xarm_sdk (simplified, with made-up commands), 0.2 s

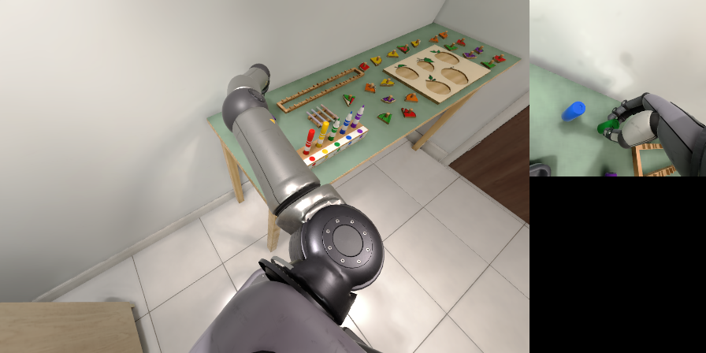R 575 -546 33, 0 0 -100, 67 -74 0, 11, tips 13 27 104, 20 50 105, 5 50 105, -8 34 49. Base. Head -48 58. Camera 97 -54 580, 35 -39 -85, -75 -66 0
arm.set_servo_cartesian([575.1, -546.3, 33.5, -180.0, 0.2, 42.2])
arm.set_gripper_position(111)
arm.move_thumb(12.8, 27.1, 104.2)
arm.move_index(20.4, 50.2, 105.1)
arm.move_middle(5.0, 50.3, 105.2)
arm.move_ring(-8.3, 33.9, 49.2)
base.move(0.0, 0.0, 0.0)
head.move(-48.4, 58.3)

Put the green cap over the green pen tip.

arm.set_servo_cartesian([574.0, -546.4, 63.0, -180.0, 0.2, 42.2])
arm.set_gripper_position(0)
arm.move_thumb(13.7, 38.8, 100.2)
arm.move_index(19.2, 44.2, 103.2)
arm.move_middle(5.3, 44.5, 103.1)
arm.move_ring(-8.3, 34.9, 47.8)
base.move(-0.1, -0.1, 0.0)
